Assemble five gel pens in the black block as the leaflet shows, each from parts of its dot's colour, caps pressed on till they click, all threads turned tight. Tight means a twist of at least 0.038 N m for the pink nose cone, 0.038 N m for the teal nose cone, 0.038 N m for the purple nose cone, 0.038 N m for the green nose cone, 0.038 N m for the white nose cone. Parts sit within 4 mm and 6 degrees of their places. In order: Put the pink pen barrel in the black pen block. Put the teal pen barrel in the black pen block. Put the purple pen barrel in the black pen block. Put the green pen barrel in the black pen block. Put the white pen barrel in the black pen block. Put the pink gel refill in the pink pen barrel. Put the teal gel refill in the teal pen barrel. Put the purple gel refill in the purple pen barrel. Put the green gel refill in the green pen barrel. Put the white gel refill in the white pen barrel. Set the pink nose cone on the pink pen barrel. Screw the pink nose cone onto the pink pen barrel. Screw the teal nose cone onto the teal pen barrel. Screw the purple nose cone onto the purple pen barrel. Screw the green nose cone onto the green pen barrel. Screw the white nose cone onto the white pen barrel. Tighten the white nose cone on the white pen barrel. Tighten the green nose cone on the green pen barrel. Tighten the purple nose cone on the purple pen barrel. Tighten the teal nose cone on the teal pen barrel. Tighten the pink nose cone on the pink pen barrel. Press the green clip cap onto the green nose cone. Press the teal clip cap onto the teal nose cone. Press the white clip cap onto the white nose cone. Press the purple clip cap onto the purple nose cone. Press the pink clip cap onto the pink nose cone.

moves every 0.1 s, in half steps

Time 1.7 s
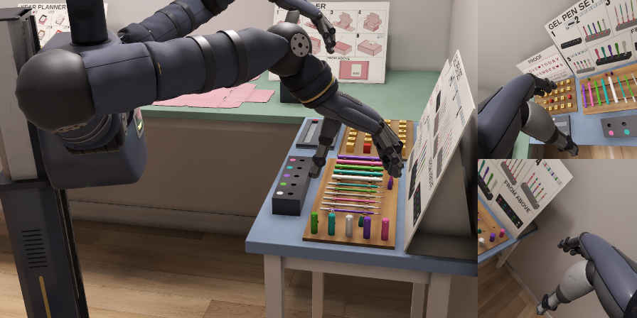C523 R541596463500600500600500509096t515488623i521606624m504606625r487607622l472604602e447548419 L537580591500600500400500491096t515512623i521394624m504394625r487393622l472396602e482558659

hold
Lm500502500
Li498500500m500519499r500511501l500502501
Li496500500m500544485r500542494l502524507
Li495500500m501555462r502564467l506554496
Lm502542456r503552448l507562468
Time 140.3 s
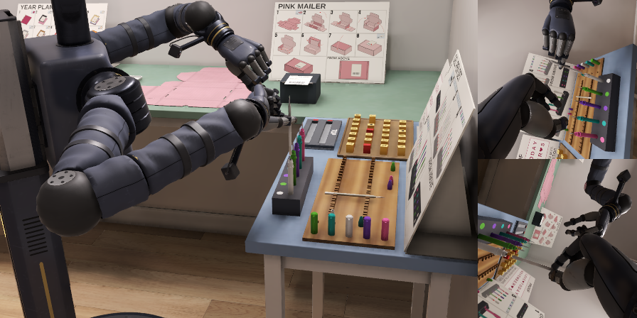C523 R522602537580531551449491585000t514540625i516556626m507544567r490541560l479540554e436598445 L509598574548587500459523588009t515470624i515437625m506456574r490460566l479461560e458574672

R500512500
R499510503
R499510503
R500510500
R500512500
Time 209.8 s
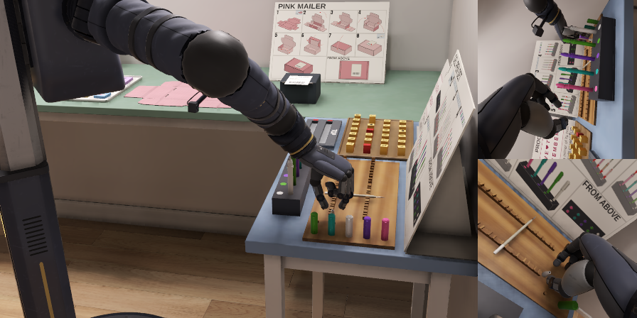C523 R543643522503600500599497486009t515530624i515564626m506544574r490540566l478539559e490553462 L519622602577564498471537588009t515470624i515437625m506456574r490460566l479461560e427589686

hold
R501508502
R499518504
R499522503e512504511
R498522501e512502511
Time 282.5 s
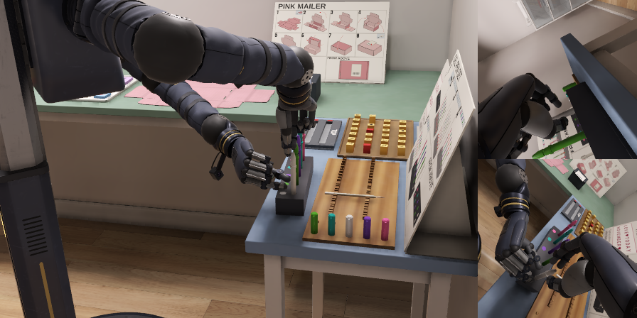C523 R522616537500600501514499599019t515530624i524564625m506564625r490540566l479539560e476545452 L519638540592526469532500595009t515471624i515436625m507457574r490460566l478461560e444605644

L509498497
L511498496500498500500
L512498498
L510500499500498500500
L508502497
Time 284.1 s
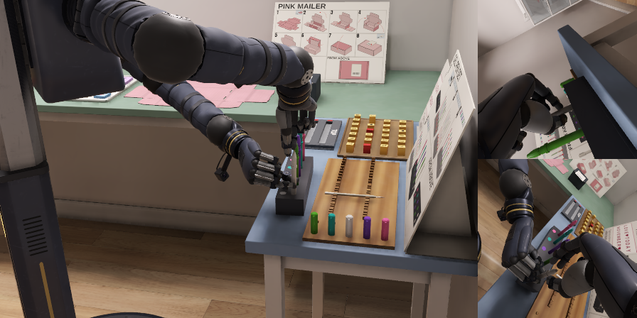C523 R522616537500600501514499599019t515530624i524564625m506564625r490540566l479539560e476545452 L523638539592526472529500596000t515465625i516443627m507457574r490460566l478461560e445605641

Lt503475489i505525487m500500497r500500497l501500497
Lt505465481i508534479
Li507532481m500500497r500500497
Lt504465482i507534481m500500497r500500497l501499498
Lt504466483m500500497l501499498
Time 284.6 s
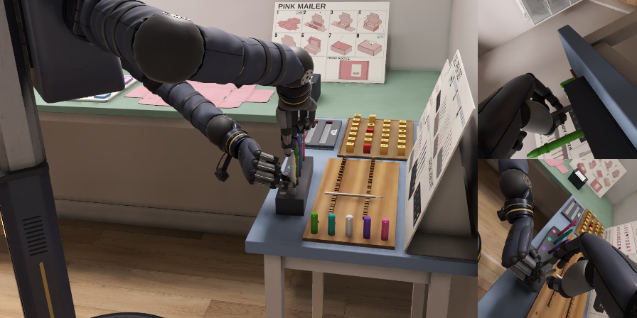C523 R522616537500600501514499599019t515530624i524564625m506564625r490540566l479539560e476545452 L523638539592526472529500596000t515463624i516444625m507457571r490460563l479461557e445605641

Lm500500497r500500497l500500498
Li507534480m500500497r500500497l500500498
R505500507499500498500
R510504511497500499500 Lm500500497r500499498l500499498
R511512509
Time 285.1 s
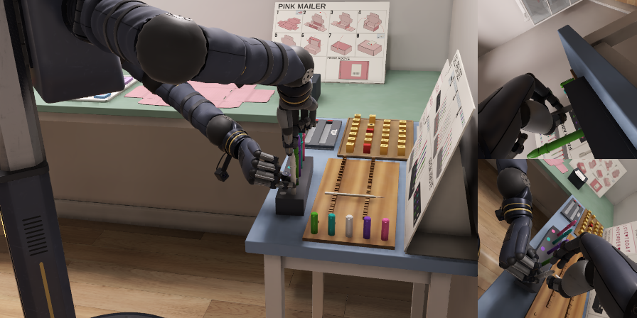C523 R523617538500600500514500599019t515530624i524564625m506564625r490540566l479539560e477545453 L523638539592526472529500596000t515463624i516444626m507456566r490460558l479460553e445605641

R506522506
R503524501 Lm500499498r500499499l500499499
R500518500
R500512500
R498508501 Lr499499499l500499499
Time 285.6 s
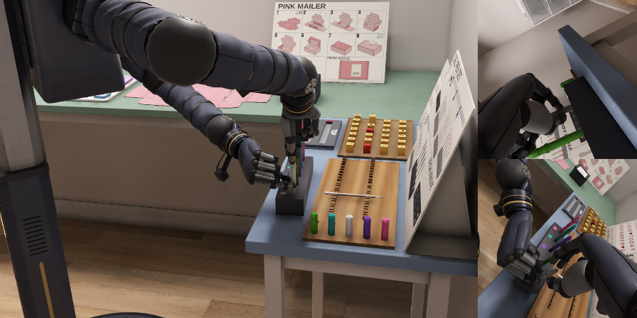C523 R524622538500600500514500599019t515530624i524564625m506564625r490540566l479539560e480546454 L523638539592526472529500596000t515463624i516444626m507455563r490459557l478459552e445605641

hold
hold
R500500500
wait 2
R498500501499468492500
R498500501500434483500
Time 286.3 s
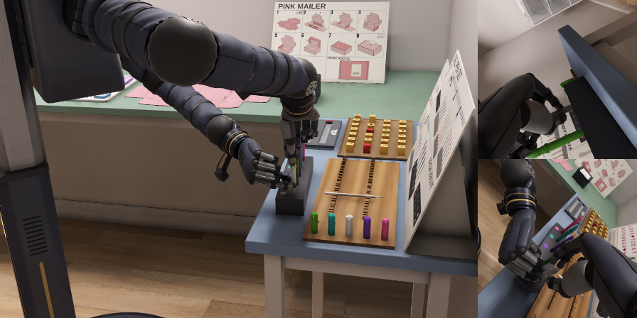C523 R524622538503600500504500600019t515530624i524564625m506564625r490540566l479539560e480547455 L523638539592526472529500596000t515463624i516444626m507455563r490458556l478458551e445605641

R499500498502424480500
R499500498504424482500
R499500498509424482500
R499500496509424484500
R499500496512424485500e529504517
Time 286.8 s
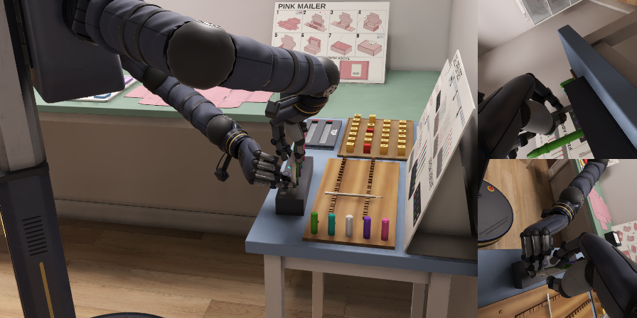C523 R524622538516598513437500578019t515530624i524564625m506564625r490540566l479539560e487549459 L523638539592526472529500596000t515463624i516444626m507455563r490458556l478458551e445605641

R501500497514424487500
R505500496516424490500
R502504495516424492500
R505502496519426493500
R506502498518426498500
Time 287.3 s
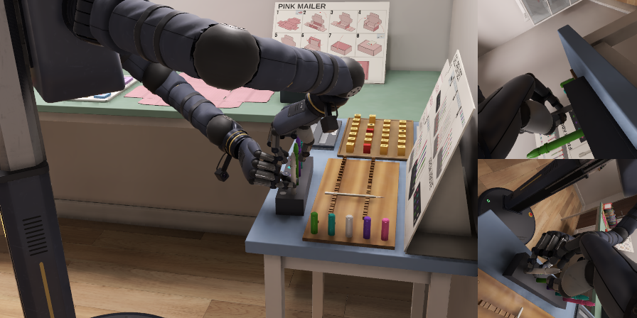C523 R525622538507592539401500517019t515530624i524564625m506564625r490540566l479539560e495552466 L523638539592526472529500596000t515463624i516444626m507455563r490458556l478458551e445605640

R506502500517424500500e546514548
R506502500517430500500t500504500i500496500m500496500
R506500500511456501500t500505500i500495500m500495500
Rt500505500i500495500
Rt500505500i500494500m500495500
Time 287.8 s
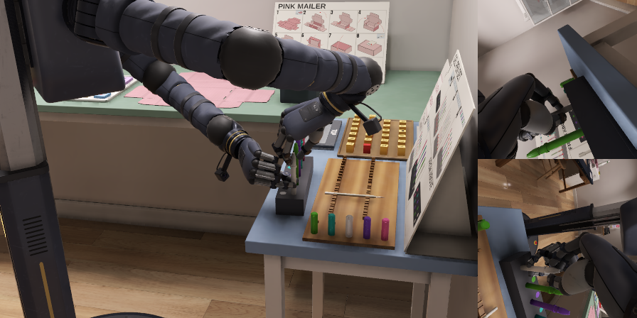C523 R525622538484587548405500468011t515534624i524560626m506560625r490540566l479539560e503555474 L523638539592526472529500596000t515463624i516444626m507455563r490458556l478458551e445605640

R498500501t500504500i500495500m500495500
Rt500504500i500494500m500495500
Ri500499500m500495500
Rt500501500i500498500m501500500
Rt501509497i499495498m500497498r500500499l500500499
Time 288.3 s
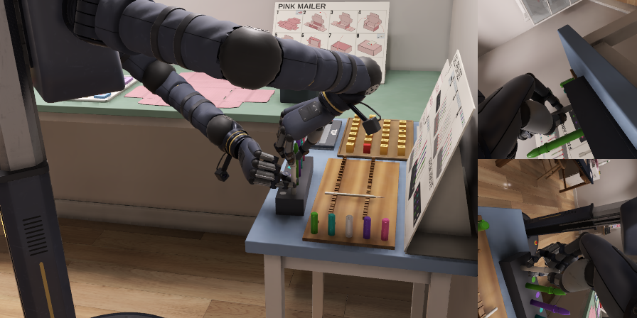C523 R525622538485587547405500469004t515536625i524556626m506555626r490540566l479539560e503555474 L523638539592526472529500596000t515463624i516444625m507455563r490458556l478458551e445605641

Rt502517494i498491496m500494496r500500497l500500497
R500500500500502500500m499493496l501500497
R498500501500518500500i498491497m499493497r500500497
R496500499500536500500r500500497l501501497
R493500498500552500500m500493497
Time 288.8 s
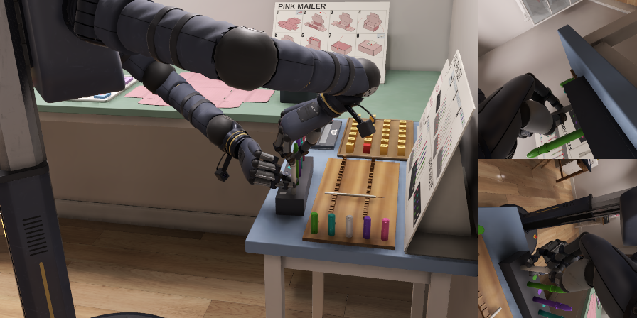C523 R525622538491587549402500482000t514539624i525553626m505554625r490540562l479539556e500554471 L523638539592526472529500596000t515463624i516444625m507455563r490458556l478458551e445605641

R493500498500564500500t503516494i497492497r500500497
R494500500502568499500t504518493i497492497m500491496r500501497l500500498
R494500502502568499500t504520492i497491496m499490495l500500498
R492500503502570499500t503521492i497491496r500501497l500500498
R492500503502570499500i497490496l500501498
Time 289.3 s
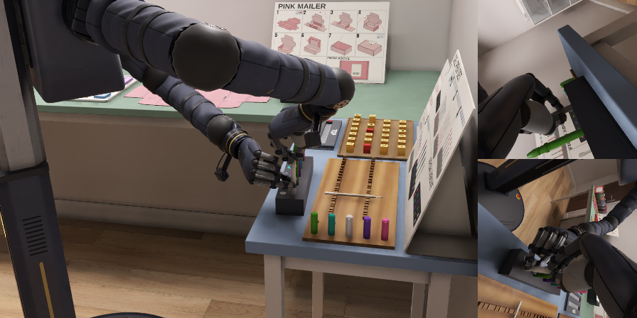C523 R524622538522587544410501545000t513539624i524551625m505555625r490541558l479540553e486549458 L523638539592526472529500596000t515463624i516445625m507455563r490458556l478458551e445605641

R495500504502570499500i497491496m500489494r500501498
R496500506502570499500t507521491 Lt506465482r500499499
R498500505500570500500
R498500505499566498500r499502499l500501500e464484483
R499500504501552497500
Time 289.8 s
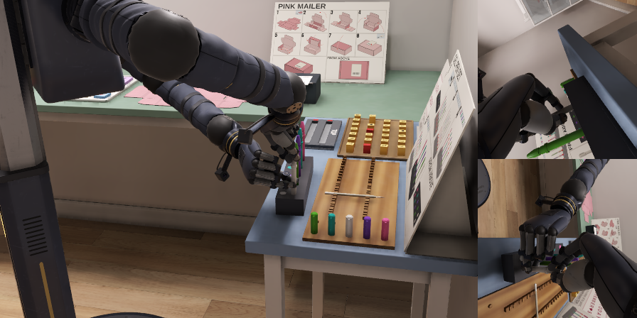C523 R524623538545587521456501590000t512540624i523550624m505557626r490542556l478541551e473543451 L523638539592526471530500596000t516464624i516445625m507455563r490457556l478458551e445605641

R499500504502538499500t506520492i499493497m501486493
R501502504502532499500
R501502504502532499500
R499502503500532500500i498496498m497485492
R499502503498530501500
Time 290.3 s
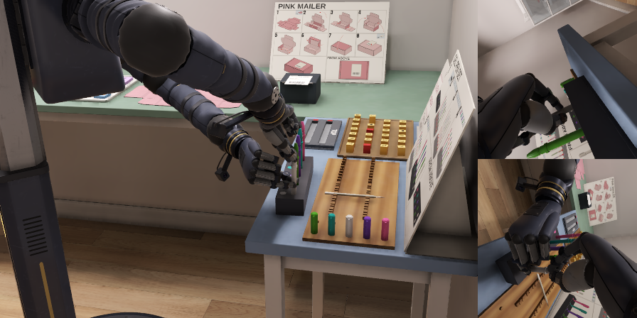C523 R523622538550587506487500599000t514540624i523547623m507557626r490543556l478542551e471541451 L523638539592526471530500596000t516464624i516445625m507455563r490457556l478458551e445605641

R501502502500532500500i499498499m498484492
R503502503500534500500
R503502503500530500500t502513495i499496499m501489495
R504502501499520498500t501505499i499499500m498494498
Rt501500500i500501500m497500500
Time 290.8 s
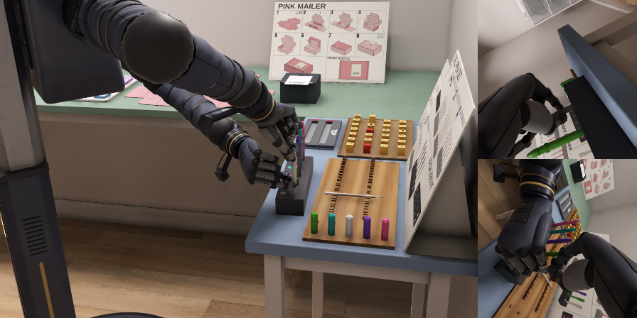C523 R523622539550587494513500599000t514540624i522547623m506558626r490543556l478542551e472544451 L523638539592526472529500596000t516464624i516445625m507455563r490457556l478458551e445605641

Rt501499500i500503500m498501500
Rt501498499i500505500m499503499
Rt501497499i500505500m499504499
Rt501492500i501514502m500508499r500498504l501498503
Ri502518502m501507499r500499503l500499502
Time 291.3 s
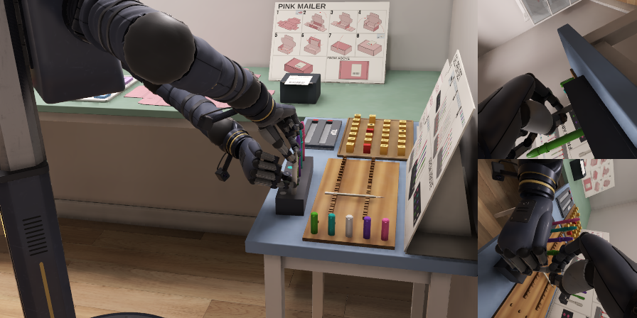C523 R524622538550586493514500599006t514536623i522551622m504563626r490543556l478541552e473544451 L523638539592526472529500596000t516464624i516445625m507455563r490457556l478458551e445605641

Rt501494501i502519503m502502500r500498507l501498505
Ri501508502m501498500r500500504l500499503
Ri500499501m501497500r500499503
Rt500499500r500500502l500500502
Rr500500502
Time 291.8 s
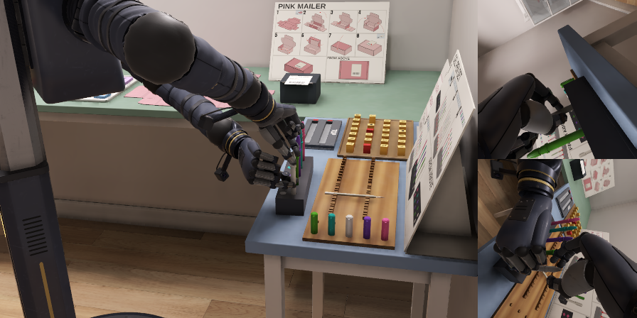C523 R524622538550586493514500599020t515530624i524566626m506565625r490541563l478539556e473544451 L523638539592526472529500596000t516464624i516445625m507455563r490457556l478458551e445605641

Rr500500502
Rr500500502l501500502
R500500500500498500500
R500500500500488500500r500499501
R499500498500478500500r500499501
R499500496501472502500
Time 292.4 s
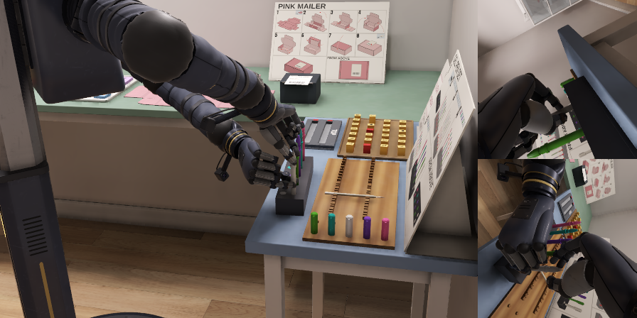C523 R524622538550586497505500600020t515530624i524565626m506564625r490540566l479539559e472543451 L523638539592526472529500596000t516464624i516445625m507455563r490457556l478458551e445605641

R499500498501472502500
R501500497500472500500
R501500497499472498500
R501500497500472500500
R501500497500468500500
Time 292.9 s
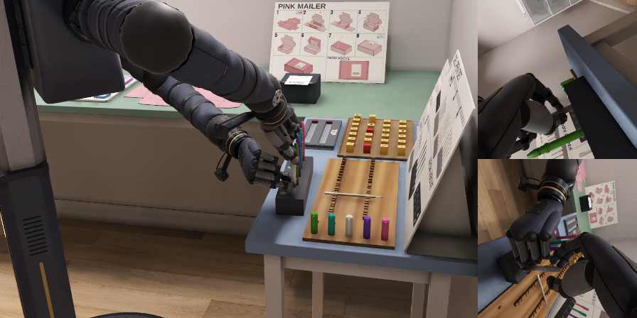C523 R524623538549587510478500598020t515529624i524565626m506564625r490540566l479539559e472541451 L523638539592526472529500596000t516464624i516445625m507455563r490457556l478458551e445605641

R502500499500464500500
R502500499500464500500
R502500499500464500500
R502500499500462500500
R504500499500442500500
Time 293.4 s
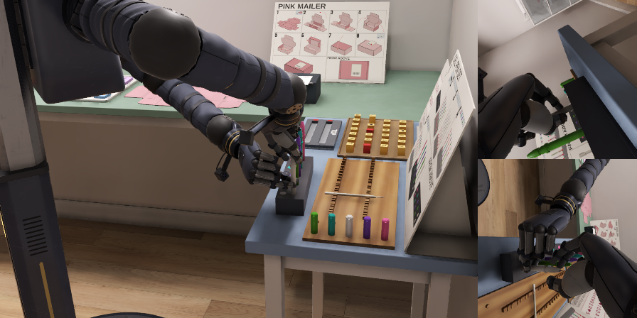C523 R524622538543587526447501585020t515529624i524565626m506564625r490540566l479539559e475543452 L523638539592526472529500596000t516464624i516445625m507455563r490457556l478458551e445605641

R506500498501420502500
R509500497501408502500
R510502499500404500500
R509502501498404501500
R509502501497406499500t500502500i500497500m500497500e577538571
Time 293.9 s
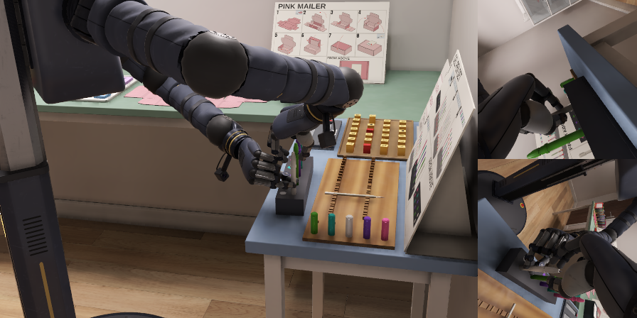C523 R525622538508586550401499516020t515529624i524564626m506564625r490540566l479539559e492555463 L523638539592526472529500596000t516463624i516445625m507455563r490457556l478458551e445605641

R507502502497436499500t500504500i500494500m500495500
Rt500504500m500495500
R499502498497496499500t500504500i500494500m500495500
Rt500504500i500494500m500495500
Rt500504500i500494500m500495500 Lt504465481i507532481
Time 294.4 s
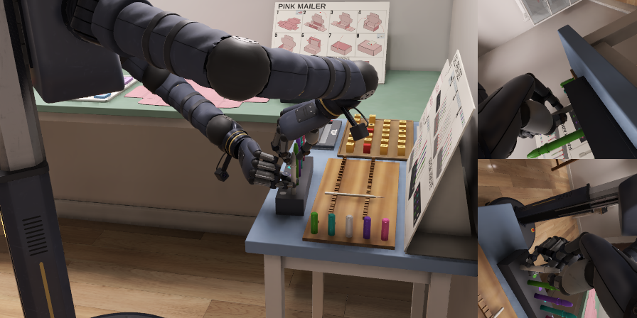C523 R525622538494586550401500488009t515534624i524558626m506558625r490540566l479539559e499557470 L523638539592526472529500596000t516463624i516445625m507455563r490457556l478458551e445605641

R501500502t500504500i500499499m500495500
Rt500501500i500498499
Rt501507498i499494498m500497498r500500499
Rt501514495i498490497m499495496r500500497l500500497
Rt502515494i497490496m499494496
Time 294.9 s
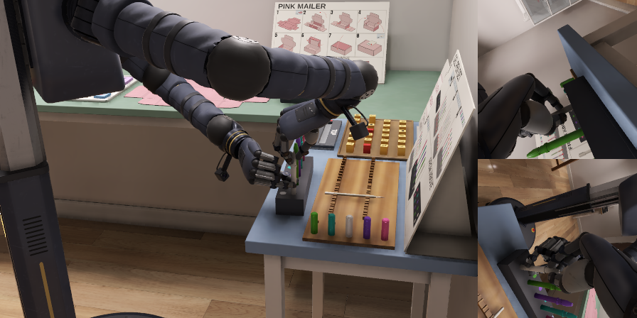C523 R525622538494587550401500488002t515537624i524554626m506554625r490540565l479539559e499557470 L523638539592526472529500596000t515463624i516445625m507455563r490457556l478458551e445605641

R498500501500514500500t502515495i497490497m499494497r500500497
R496500501500532500500t502514495r500500497l501501498
R494500500500550500500l501501498
R494500500500564500500t503515495i498490496m500493497r500500497l501501498
R494500502502572499500t504517493i498489495m500492496r500500497l500500498
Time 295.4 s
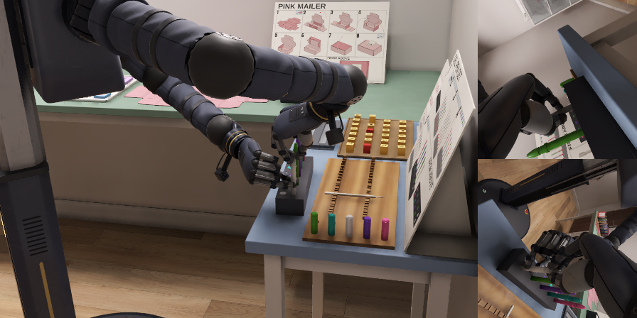C523 R525622538511587548403500523001t513537624i524553626m505554625r490540561l479540555e491554462 L523638539592526472529500596000t515463624i516445625m507455563r490457556l478458551e445605641

R494500502502574499500t505519492m500491495l500500498
R495500504502572499500t504520492i497490496m500490495r500501497l500500498
R493500505502572499500t504517494i497492497m500491496l500501498
R495500504500572500500t505519493i497492497m499489495
R498502505500572500500m499489494r500501499l500501499
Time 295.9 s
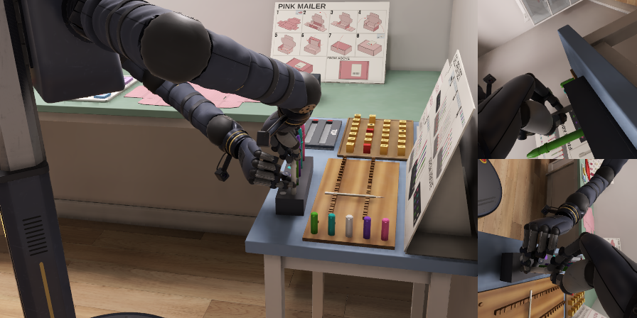C523 R524623538539587529440500580000t511538624i524549625m507555626r490541557l478541552e477544453 L523638539592526472529500596000t515463624i516445625m507455563r490457556l478458551e445605641

R500500506501558497500t507518493i498494497
R499500504501540497500t508516494i498495498m499491495r500501499
R501500502502530499500t508516495i498496499r499501499
R501500502500528500500r499502499
R501500504500528500500i498496498
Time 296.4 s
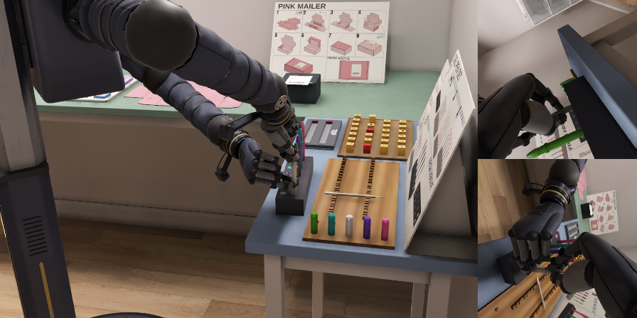C523 R524622538548587511476500597000t512538624i523549625m506555625r490542556l478542551e473540451 L523638539592526472530500596000t515464624i516445625m507455563r490457556l478458551e445605640

R499500504500528500500t507517493i498495497m500489494
R499500503500528500500t507519492i498494497m500488494
R501500502499528498500t507520492m499487494
R501500504499528498500
R503500503500528500500m499487493
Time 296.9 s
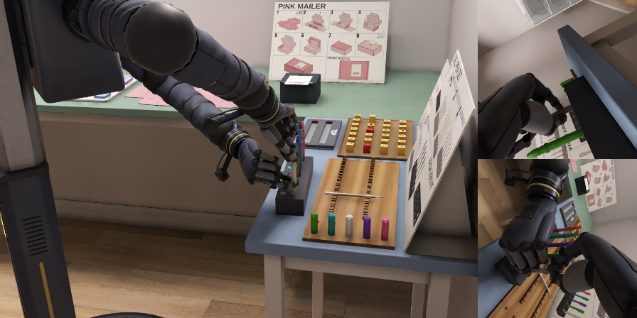C523 R523622539549587499502501600000t512538624i523549625m505555626r490543556l478542551e474541451 L523638539592526471530500596000t515464624i516445625m507455563r490457556l478458551e445605641

R503500503502524499500t505513496i499496498m501492496
R503500501501514497500t501503499i500499500m501498499
R502500499499506498500t500499500i500502500m500501500
R502500499t501498500i500504501m499502500
Rt501497500i501505501m499503500
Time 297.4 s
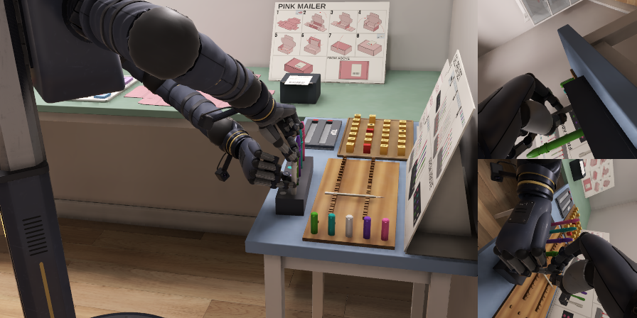C523 R524622539549587493514500599001t511536624i523549624m506557626r490543556l478542551e474543452 L523638539592526471530500596000t515464624i516445625m507455563r490457556l478458551e445605640

Rt501495500i500509501m500505500r500499501l500500501
Rt502492500i501515500m500507499r500498504l501498503
Rt502494500i500515499m501505499r500499503l500499503
Rt502498501i500508500r500499506l501498505
Ri500501500l500499503
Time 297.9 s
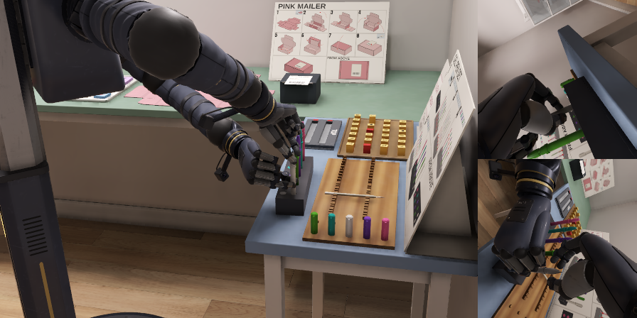C523 R524622539550587493514500599022t514528624i524567625m506564625r490541560l478540555e474543452 L523638539592526472529500596000t515463624i516445625m507455563r490457556l478458551e445605641

Rt501501500i500497501r500500502
Rr500500502l500500502
Rr500500502
hold
Rr500500502l501500501
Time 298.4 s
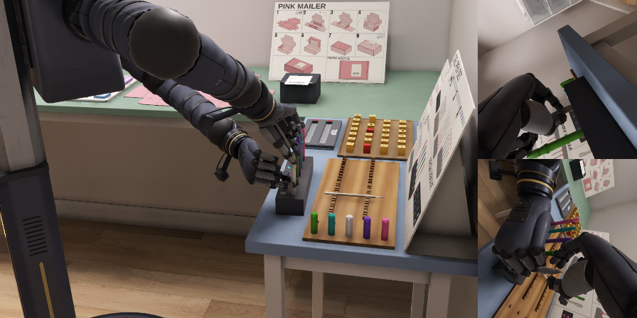C523 R524622539550587493514500599019t514529624i524564626m506564625r490541564l478539558e474543452 L523638539592526472529500596000t515463624i516445625m507455563r490457556l478458551e445605641

R500500500500496500500l501500501
R499500498500488500500
R499500498500480500500r500499501
R499500498500476500500
R499500498501476502500
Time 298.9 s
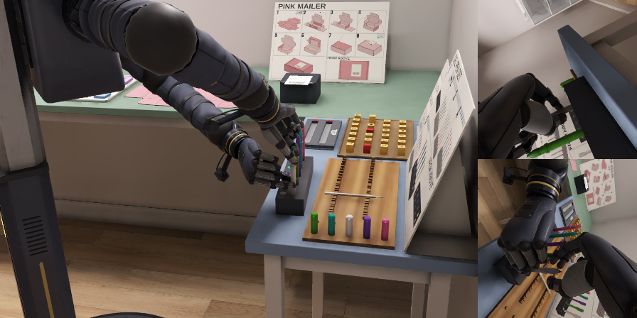C523 R524623539550587501498500600019t514529624i524564626m506564625r490540566l479539559e473541451 L523638539592526472529500596000t515463624i516445625m507455563r490457556l478458551e445605641

R499500498500476500500e503480503
R501500497500476500500
R501500497500476500500
R501500497500474500500
R501500497500472500500
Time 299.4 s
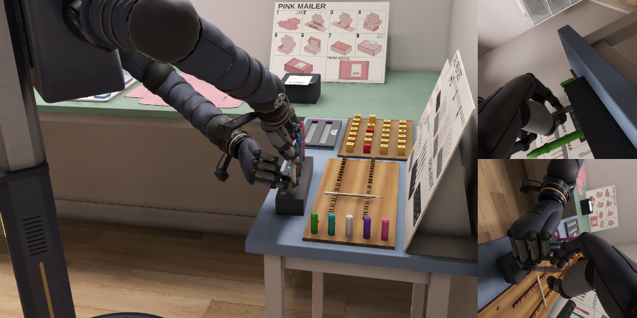C523 R524623538548587512475500597019t514529624i524564626m506564625r490540566l479539559e475537452 L523638539592526472529500596000t515463624i516445625m507455563r490457556l478458551e445605641

R499500498500470500500
R499500498500468500500
R502498499500468500500
R502500499500468500500
R501500497500460500500
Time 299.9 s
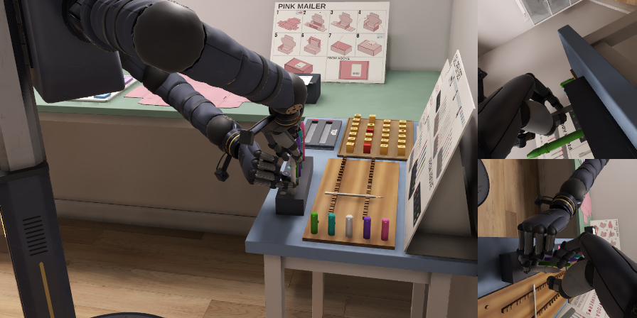C523 R524623538542587526447500585019t514529624i524564626m506564625r490540566l479539559e476541453 L523638539592526472529500596000t515463624i516445625m507455563r490457556l478458551e445605641

R503500497500436500500
R507500495500414500500
R509502495500404500500
R509502495498404501500
R508502497498404501500i500501500
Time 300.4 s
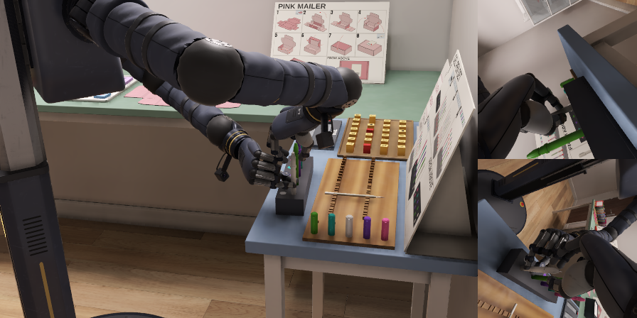C523 R525622538509586550402500518019t514529624i524564625m506564625r490540566l479539559e488556461 L523638539592526472529500596000t515463624i516445625m507455563r490457556l478458551e445605641

R509502501498416501500t501504500i500495500m500496500
R505502502498452501500
Ri500495500m500496500
R499500498t500503500i500494500m500495500
Rt500503500i500495500
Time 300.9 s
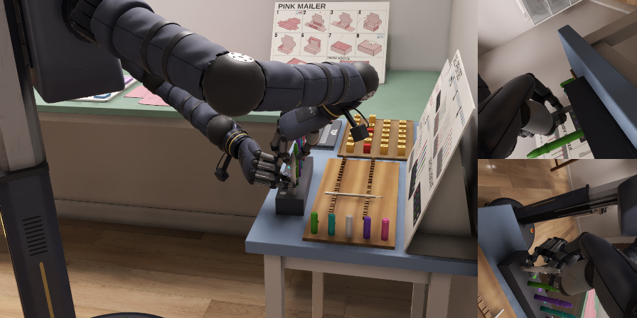C523 R525622538493586550401499488008t515534624i524557626m506558625r490540566l479539559e497563469 L523638539592526472529500596000t515463624i516445625m507455563r490457556l478458551e445605641

Rt500503500i500494499m500495500
Rt500504500i500499499m500495500
Rt500499500m500495500
Rt500501500i500499500m500499500
Rt501509497i499494498m500497497r500500498l500500499
Rt501515495i498492497m500495496r500500497l500500497
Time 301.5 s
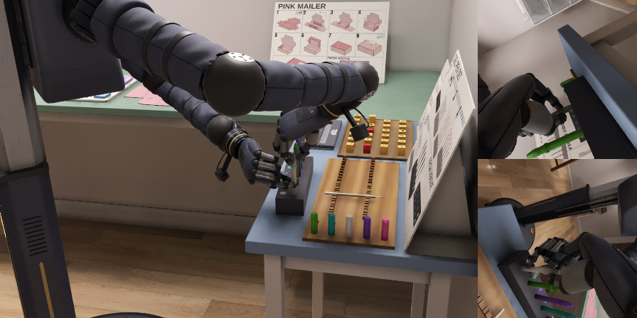C523 R525622538493586550401499488003t515536624i524554625m506554625r490540566l479539559e497563469 L523638539592526472529500596000t515463624i516445625m507455563r490457556l478458551e445605641

Ri498493498
R498500501500504500500t502513495m499494497r500500497
R496500501499520498500t502513495i498493497r500500497l501501498
R496500499500540500500m499493497l501501498
R494500500500558500500t502514495i498492497r500500497l501501498
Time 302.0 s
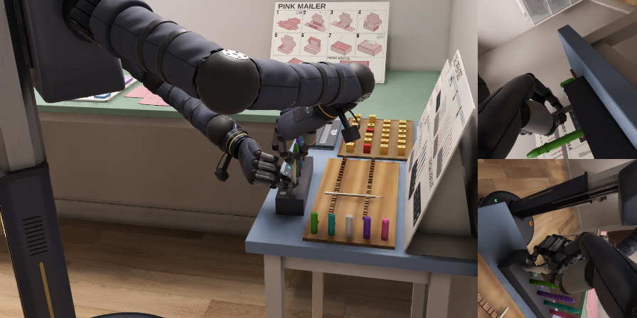C523 R525623538502587550400500504001t514538623i523553625m506554625r490540561l479540555e493561466 L523638539592526472529500596000t515463624i516445625m507455563r490457556l478458551e445605641

R492500501500568500500t503516494i498492497m500491496l500500498
R492500501500572500500t504518493i498492497m500490495r500501497l500500498
R492500503502572499500t504519493l500500498
R493500505502572499500m499489495r500501498l500501498
R496500506500574500500r500501498
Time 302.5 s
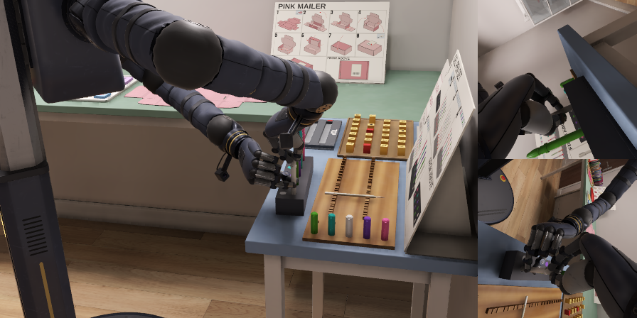C523 R524623538532587537424500565000t513537623i523550624m507555625r490541558l478541552e480546455 L523638539592526472529500596000t515463624i516445625m507455563r490457556l478458551e445605641

R496502506499574498500t506520492i499495498m498488494
R498502505501566497500
R499500504502546499500t507520492i499495498m499487493r500502499
R501500504502526499500
R503502503499520498500
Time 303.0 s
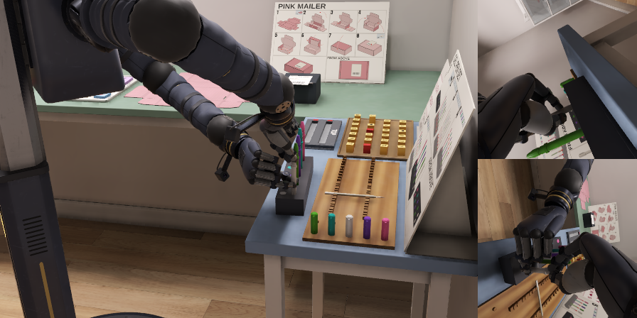C523 R523622538546587517465500594000t515539623i523548623m507556626r490543556l478541551e475537452 L523638539592526471530500596000t515463624i516445625m507455563r490457556l478458551e445605640

R501502502499518498500t504518493i499497499m498485492
R501502502500518500500
R503502501500518500500
R503502501500518500500t504519493i499499500
R501502502500520500500
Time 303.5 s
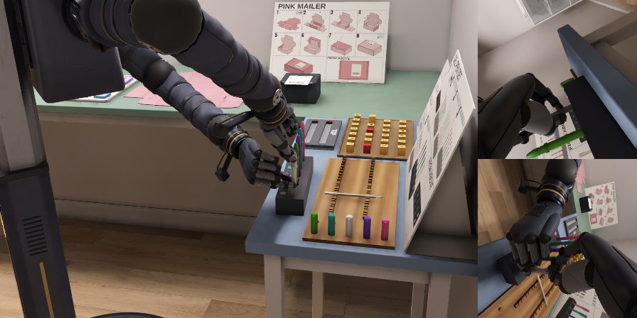C523 R523622538549587509482500598000t517540623i523547623m509555625r490543556l478541551e476535453 L523638539592526472530500596000t515463624i516445625m507455563r490457556l478458551e445605640

R501504502500522500500t501515494i499495498
R501504502500526500500
R503504501497528499500
R505504502497528499500t502517493i498494497m496485492
R505502502499528498500t502515495i498495498m497487494
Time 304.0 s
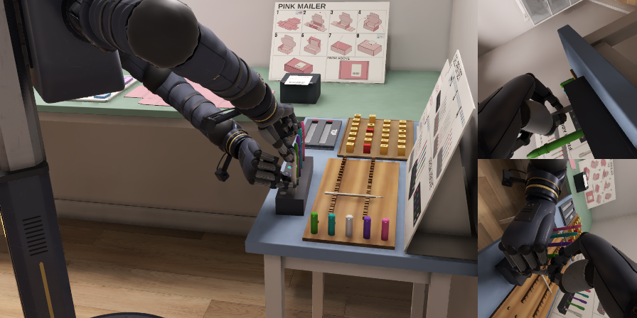C523 R523622539549587499503500600000t516539623i523548624m508555625r490543556l478541551e474539452 L523638539592526472530500596000t515463624i516445625m507455563r490457556l478458551e445605640

R506502500499518498500t501506498i499498499m500495498
Rt501500500i501501500m505501500
R504502499t500499500i501502500m502502500
Rt500497500i501505501m502503500
Rt500496500i500505501m501503500
